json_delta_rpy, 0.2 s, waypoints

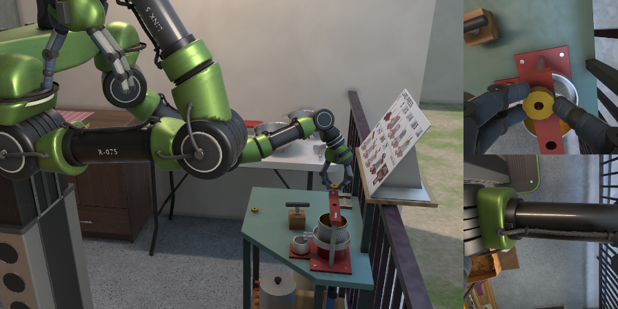R 237 -243 1569, 0 0 -100, 100 0 0, 126, tips 0 -75 146, 12 74 147, -12 74 147. L 695 499 1038, -2 1 -100, 97 -23 -2, 20, tips 0 19 146, 12 -18 146, -12 -19 147. Base. Camera 631 -930 1762, -19 90 -40, 98 20 -1

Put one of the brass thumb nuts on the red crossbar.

{"right": {"position": {"x": -0.1, "y": 0.2, "z": 0.0}}, "left": {"position": {"x": -0.8, "y": 1.4, "z": -1.2}, "grip": 0.03, "thumb": {"thumb_x": 0.0, "thumb_y": -8.3, "thumb_z": -2.2}, "index": {"index_x": 0.0, "index_y": 6.1, "index_z": -2.0}, "middle": {"middle_x": 0.0, "middle_y": 8.1, "middle_z": -2.0}}, "base": {"forward": 0.0, "left": 0.1, "turn_left": 0.0}}
